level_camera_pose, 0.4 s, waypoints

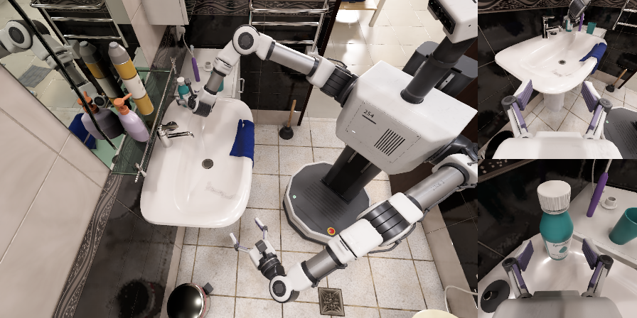R -270 822 854, -46 44 77, 86 0 52, 86. L 6 798 203, -50 26 83, 86 0 51, 86. Camera 904, -1 86 51, 100 2 0
R433706464454544577586500552086 L502699301450526583586500551086

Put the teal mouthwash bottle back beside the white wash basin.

R448700455454544577586500551086 L502699301450526583586500552086
